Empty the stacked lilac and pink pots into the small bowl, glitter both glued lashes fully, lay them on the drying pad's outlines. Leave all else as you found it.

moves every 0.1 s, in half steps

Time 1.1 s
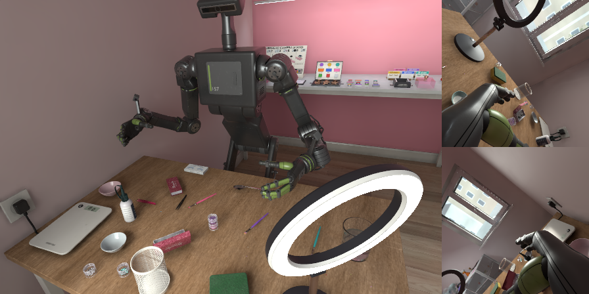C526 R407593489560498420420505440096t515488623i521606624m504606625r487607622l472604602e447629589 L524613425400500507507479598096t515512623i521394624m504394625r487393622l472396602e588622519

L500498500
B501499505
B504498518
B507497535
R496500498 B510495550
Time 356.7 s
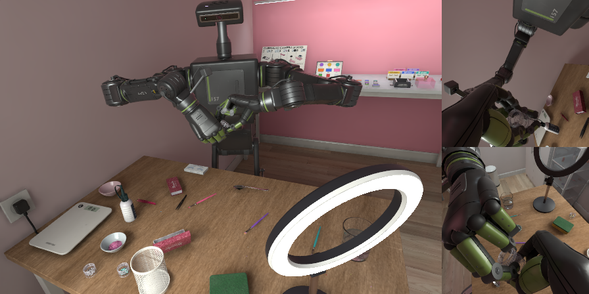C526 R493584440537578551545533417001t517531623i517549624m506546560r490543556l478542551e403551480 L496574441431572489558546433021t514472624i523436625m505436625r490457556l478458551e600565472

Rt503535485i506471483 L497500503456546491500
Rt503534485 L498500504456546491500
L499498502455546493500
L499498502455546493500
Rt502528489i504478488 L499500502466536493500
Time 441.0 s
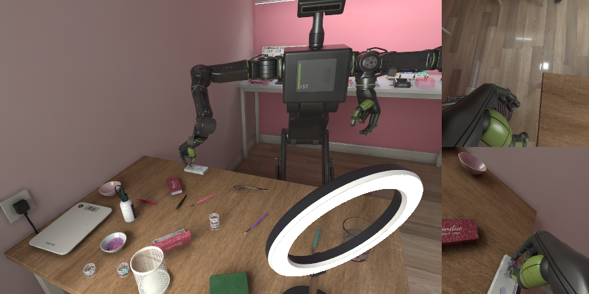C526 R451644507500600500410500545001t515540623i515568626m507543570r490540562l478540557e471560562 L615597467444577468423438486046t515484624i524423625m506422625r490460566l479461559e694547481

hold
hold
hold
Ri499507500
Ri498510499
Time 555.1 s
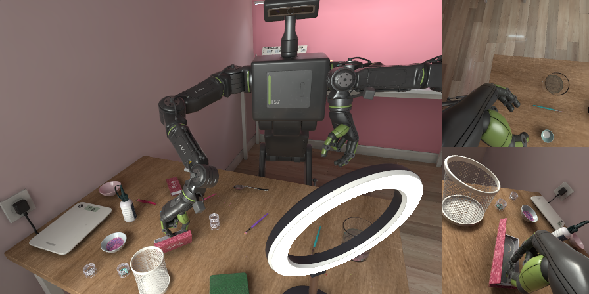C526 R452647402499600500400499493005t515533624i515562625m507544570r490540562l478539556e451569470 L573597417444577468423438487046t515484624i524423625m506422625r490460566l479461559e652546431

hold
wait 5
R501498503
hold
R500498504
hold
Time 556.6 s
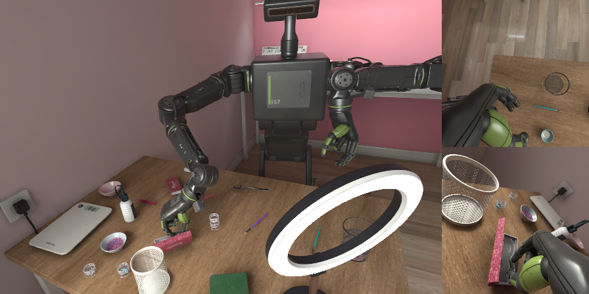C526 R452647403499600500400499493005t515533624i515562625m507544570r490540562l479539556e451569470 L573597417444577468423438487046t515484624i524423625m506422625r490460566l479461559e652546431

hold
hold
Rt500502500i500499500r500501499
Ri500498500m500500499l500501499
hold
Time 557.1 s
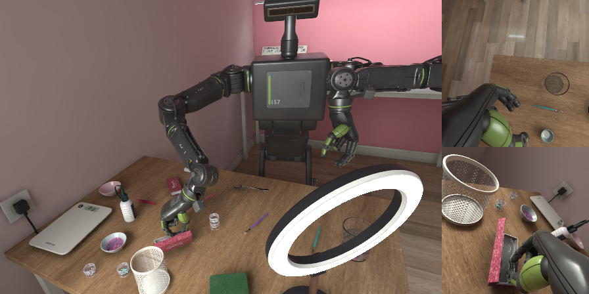C526 R452647403499600500400499493005t515533624i515562625m507544569r490541561l479540556e451569470 L573597417444577468423438487046t515484624i524423625m506422625r490460566l479461559e652546431

Rm500500499r499500499
Rl500500499
hold
Rm500500499
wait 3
R499496502
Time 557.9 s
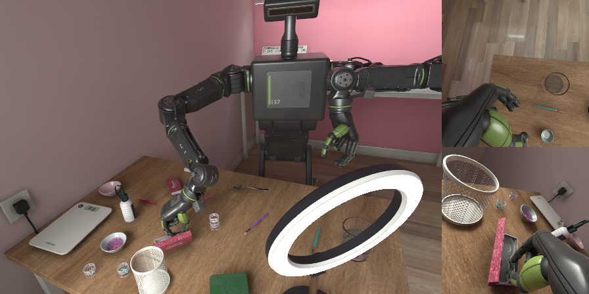C526 R452647403499600500400499493005t515533624i515562625m507544567r490541560l478540554e451569470 L573597417444577468423438487046t515484624i524423625m506422625r490460566l479461559e652546431

hold
R501496503
R501494503
Rt500503499i500497499
hold
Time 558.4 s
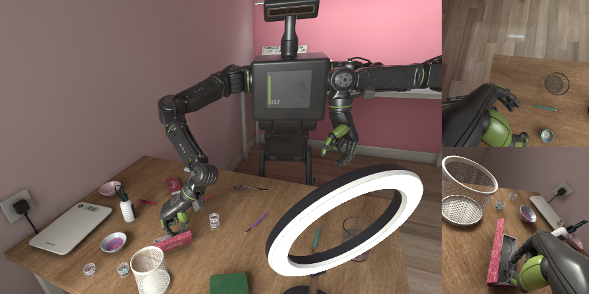C526 R451646403499600500400499493002t516534624i516560625m507544567r490541560l478540554e450569470 L573597417444577468423438487046t515484624i524423625m506422625r490460566l479461559e652546431

R502496501
hold
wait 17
R499496502
R499494502
R501492503
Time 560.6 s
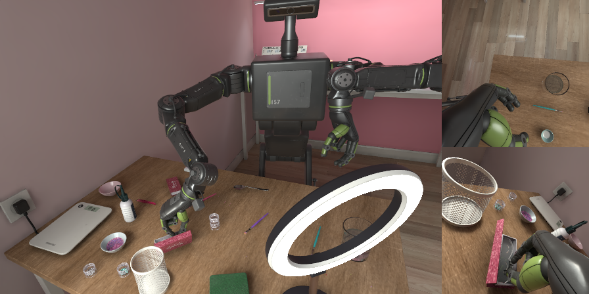C526 R451646403499600500400499493002t515535623i516560624m507544567r490541560l478540554e450568470 L573597417444577469423438487046t515484624i524423625m506422625r490460566l479461559e652546431

R502492501
R502494501
R502494501
R501494503
R499492502
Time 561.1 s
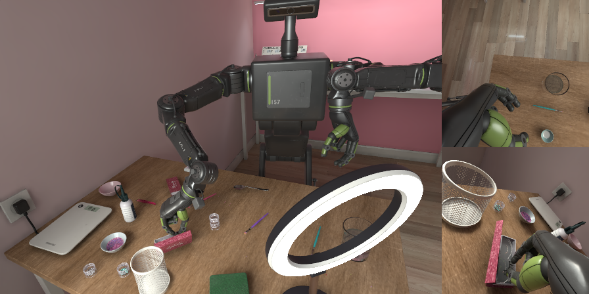C526 R452645403499600500400499493002t515535623i516560624m507544567r490541560l478540554e450568471 L573597417444577469423438487046t515484624i524423625m506422625r490460566l479461559e652546431

hold
R502494501
hold
R501496503
hold
hold
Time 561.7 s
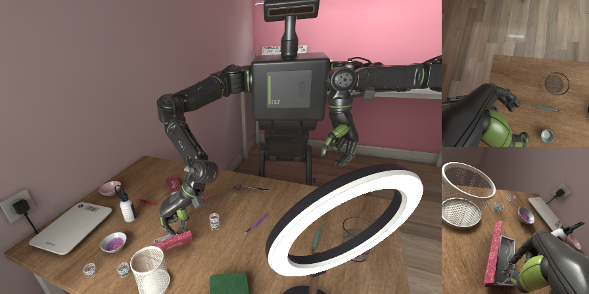C526 R452644403499600500400499493002t515535623i516560624m507544567r490541560l478540554e450568471 L573597417444577468423438487046t515484624i524423625m506422625r490460566l479461559e652546431

R502492501
R502486501
R499484502
R497484501
R495480502
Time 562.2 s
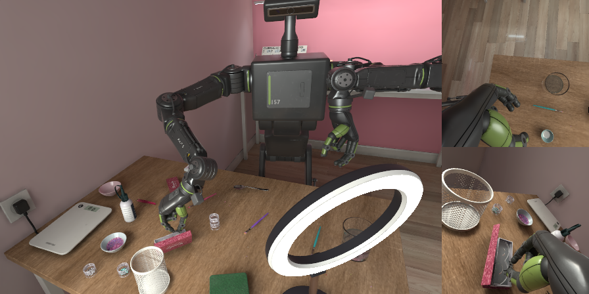C526 R451641403499600500400499493002t515535623i516560624m507544567r490541560l478540554e449566471 L573597417444577468423438487046t515484624i524423625m506422625r490460566l479461559e652546431

R493478501
R488478502
R485478500
R477480499
R468482498
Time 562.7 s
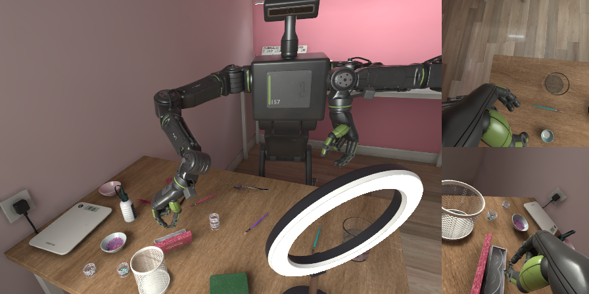C526 R446635403499600500400499493002t515535623i516560624m507544567r490541560l478540554e447564473 L573597417444577468423438487046t515484624i524423625m506422625r490460566l479461559e652546431

R462488498
R457490495
R453492494e497492503
R450494495
R450494495499498502500
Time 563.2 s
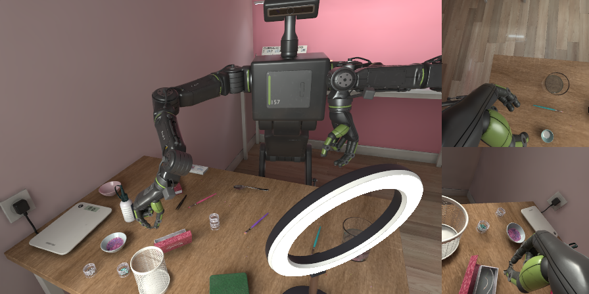C526 R433634401499600500400499493002t515535623i516560624m507544567r490541560l478540554e446563475 L573597417444577469423438487046t515484624i524423625m506422625r490460566l479461559e652546431

R450494495500494500500
R452494496500490500500
R452496496500488500500
R452498496498484499500
R454498496498480499500
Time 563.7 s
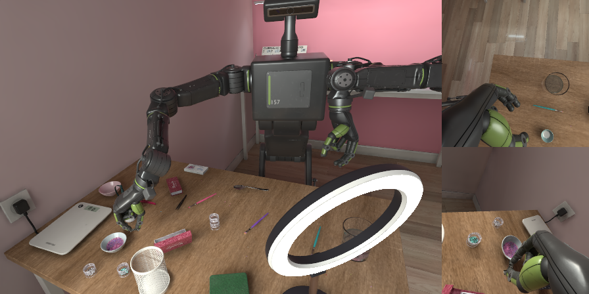C526 R420633400499600500402499481002t515535623i516560624m507544567r490541560l478540554e443563478 L573597417444577468423438487046t515484624i524423625m506422625r490460566l479461559e652546431

R457498495500478500500
R457498495500478500500
R458500496498480499500
R462502498498484499500
R468504498500488500500e503500499
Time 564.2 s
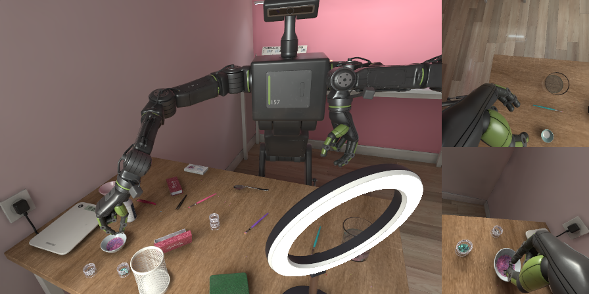C526 R408634398500600500407500464002t515535623i516560624m507544567r490541560l478540554e441565481 L573597417444577468423438487046t515484624i524423625m506422625r490460566l479461559e652546431

R475506498500492500500
R482506497
R486508498
R494504500
hold
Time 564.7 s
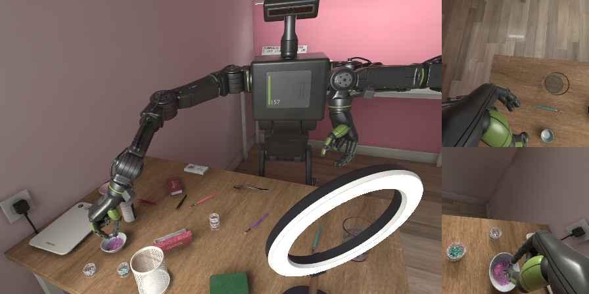C526 R403637397500600500408500461002t515535623i516560624m507544567r490541560l478540554e443566479 L573597417444577468423438487046t515484624i524423625m506422625r490460566l479461559e652546431

hold
hold
hold
R502496501
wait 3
R504504502
R504512502
R501516503500498500500
